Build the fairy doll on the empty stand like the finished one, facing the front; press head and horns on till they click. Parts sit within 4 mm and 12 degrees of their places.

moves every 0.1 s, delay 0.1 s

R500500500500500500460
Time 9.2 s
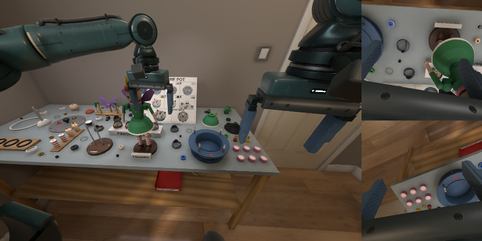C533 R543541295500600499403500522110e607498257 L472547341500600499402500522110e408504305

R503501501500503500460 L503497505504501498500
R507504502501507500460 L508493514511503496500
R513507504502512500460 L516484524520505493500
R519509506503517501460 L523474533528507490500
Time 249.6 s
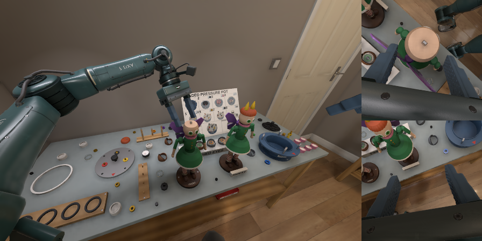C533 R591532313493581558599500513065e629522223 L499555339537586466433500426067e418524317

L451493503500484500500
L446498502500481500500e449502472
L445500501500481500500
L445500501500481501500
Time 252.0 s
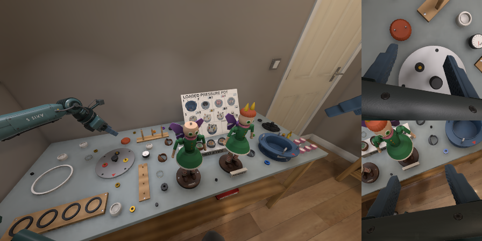C533 R591533313493581558599500513065e629522223 L405600377531587539578500438067e374541283

L494536525500488500500e516509522
L499529520500493500500e515509520
L502522513500497500500
L503512507
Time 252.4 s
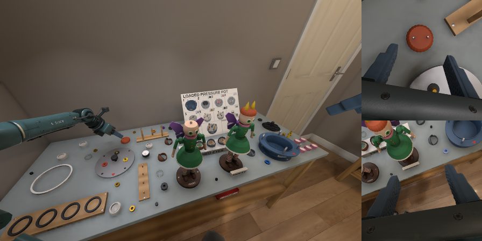C533 R591532313493581558599500513065e629522223 L402614387523587544588500453067e380544293

L502505503
hold
hold
hold
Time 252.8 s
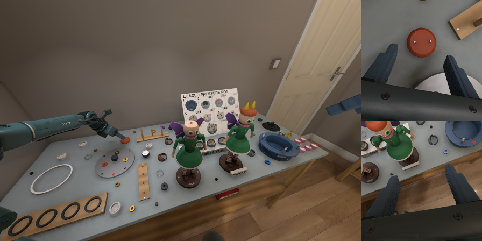C533 R591532313493581558599500513065e629522223 L402617389523587544589500454067e382545295

L503508504501500500506
L505517508
L507524511
L507524512
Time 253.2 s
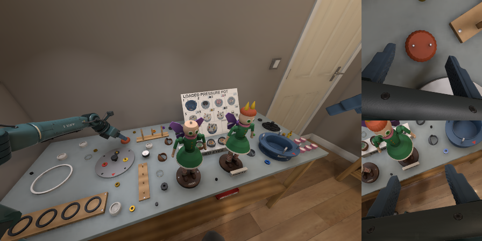C533 R591532313493581558599500513065e629522223 L404622391523586545588500453073e384547297

L506522510
L504517508
L503509505
L501503502
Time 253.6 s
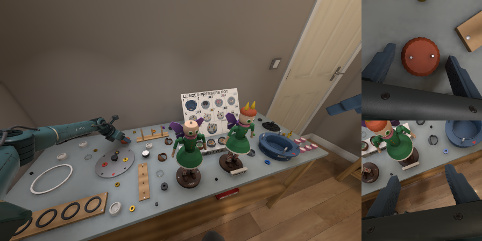C533 R591532313493581558599500513065e629522223 L406630395523586545588501453073e390552302

hold
hold
L500500500500500500460
L500500500500500500460
L500500500500500500460
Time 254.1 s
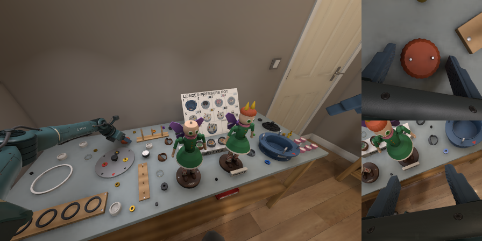C533 R591532313493581558599500513065e629522223 L406630396523586545588501453070e391553303

L500500500500500500460
L500500500500500500490
L500500500500500500490
L500499500500500500490
L500492500
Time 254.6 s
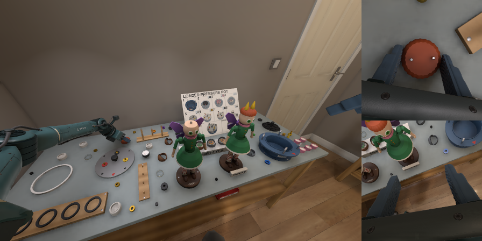C533 R591532313493581558599500513065e629522223 L406630396523586545588501453054e391553303

L500483500
L500470500
L499461499
L499461499
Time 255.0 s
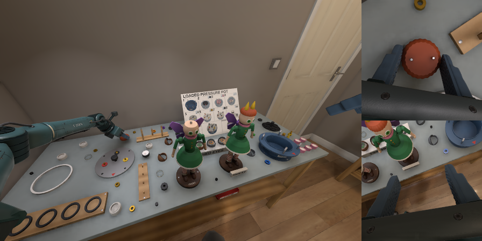C533 R591532313493581558599500513065e629522223 L406622396523586545589501454054e389549301

L500469499
L501483500
hold
hold
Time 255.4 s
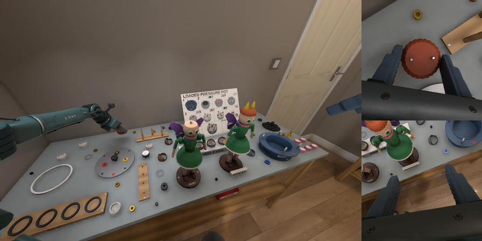C533 R591532313493581558599500513065e629522223 L406611395523586545589501454054e386544299

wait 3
B500499501
B500496503
B501492505
B501489507
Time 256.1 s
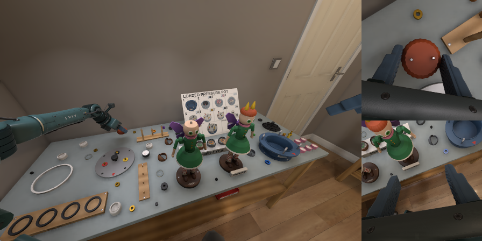C533 R591532313493581558599500513065e629522223 L406611396523586545589500454054e386544299

B501487509
B501484511
B501481513
B502478515
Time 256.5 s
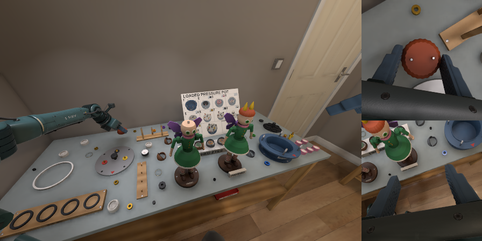C533 R591531313493581558599500513065e629522223 L406611396523586545589500454054e386544299

B502476517
B502474518
B502471520
B503469521
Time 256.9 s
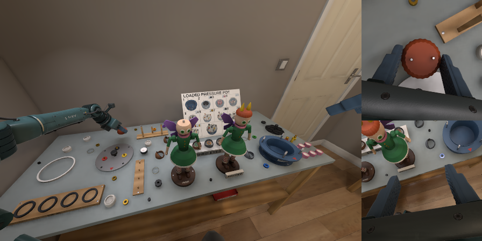C533 R591532313493581558599500513065e629522223 L406611395523586545589501454054e386544299

B503467522
B503465524
B504464525
B504463526
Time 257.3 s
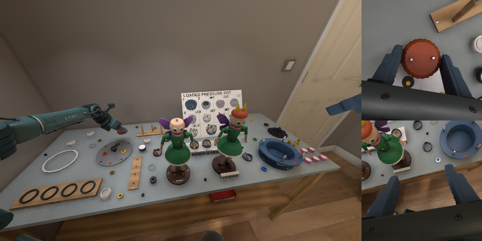C533 R591532313493581558599500513065e629522223 L406611396523586545589501454054e386544299

B504462526
B503460527
B503459528
B504459528
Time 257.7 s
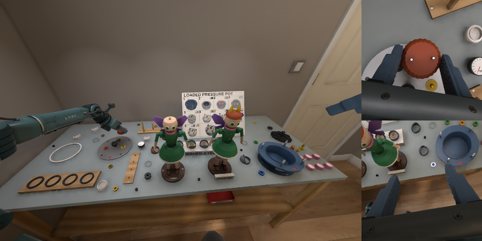C533 R591532313493581558599500513065e629522223 L406611396523586545589501454054e386544299

B504459528
B504459528
B504460528
B504460528
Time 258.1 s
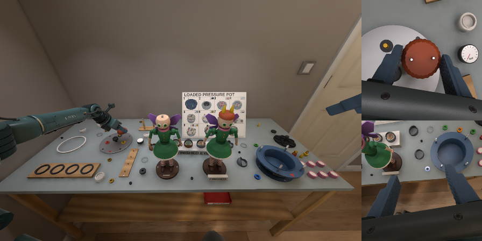C533 R591532313493581558599500513065e629522223 L406611396523586545589501454054e386544299

B504460528
B504461527
B503463526
B503464525
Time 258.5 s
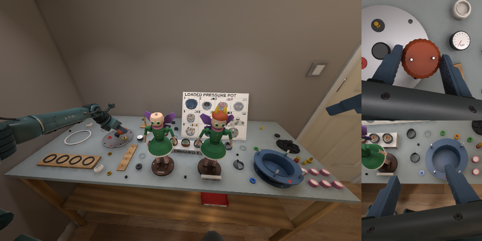C533 R591532313493581558599500513065e629522223 L406611396523586545589501454054e386544299

B503465524
B503467522
B503469521
B503471520
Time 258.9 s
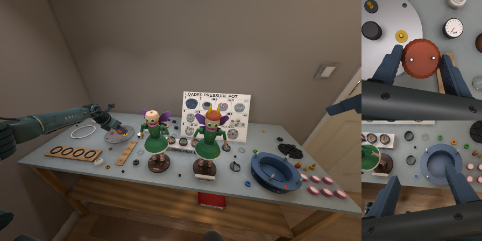C533 R591532313493581558599500513065e629522223 L406611396523586545589501454054e386544299

B502473519
B502476517
B502478515
B501481513
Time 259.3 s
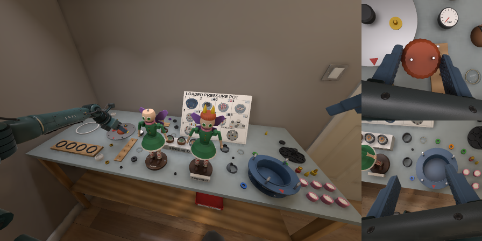C533 R591532313493581558599500513065e629522223 L406611396523586545589501454054e386544299

B501484511
B501487509
B501489507
B500492505
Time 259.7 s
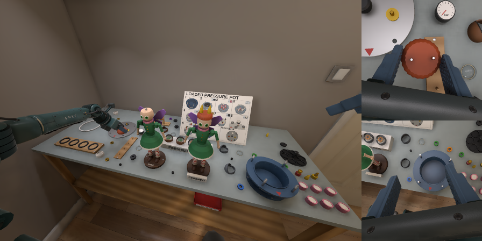C533 R591532313493581558599500513065e629522223 L406611396523586545589501454054e386544299

B500496503
hold
hold
hold
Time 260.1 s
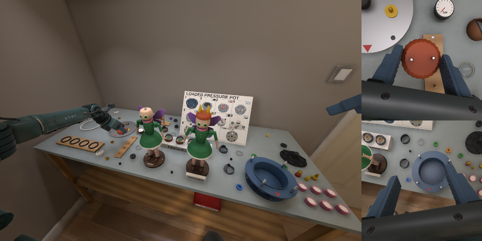C533 R591532313493581558599500513065e629522223 L406611396523586545589501454054e386544299

hold
L508487493498497500500
L517474486497495501500
L524463480497494501500
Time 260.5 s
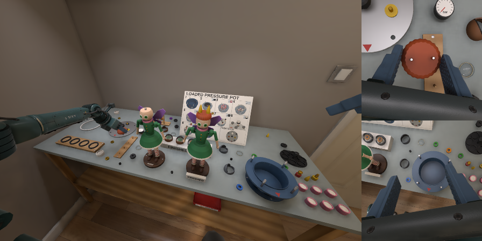C533 R591532313493581558599500513065e629522223 L407610394522587544589500455054e385543298

L525459477497494501500
L524456474499496500500
L521455472502499499500
L518454471504502498500
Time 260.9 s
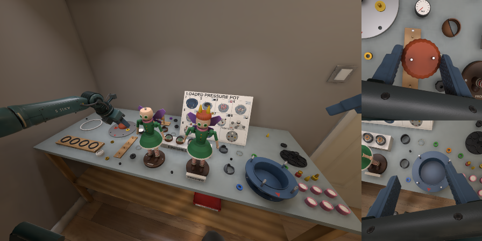C533 R591532313493581558599500513065e629522223 L417593385518588544593500462054e380536292

L517453471506504497500
L517453471506505497500
L517454470506504497500
L520455470504502498500
